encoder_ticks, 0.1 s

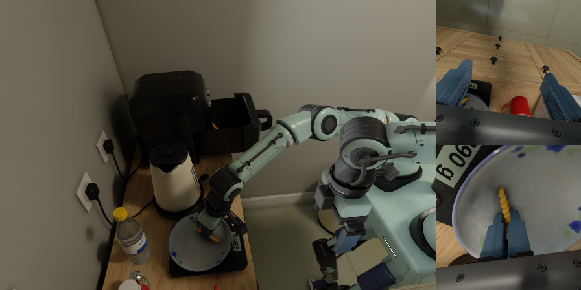R joints -22 62 1 48 -35 58 71, 567 16 42, 28 -2 -96, 59 79 15, 9. L joints -30 0 -8 104 -22 77 26, 294 153 244, 0 0 -100, 0 100 0, 94. Torso joints 286. Camera 529 445 739, -3 -76 -64, -99 9 -6
1797,2749,2064,2595,1651,2714,2859,9,1707,2051,1957,3230,1796,2919,2342,94,286

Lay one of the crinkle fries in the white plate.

1798,2750,2064,2595,1651,2712,2860,19,1707,2051,1957,3230,1796,2919,2342,94,286
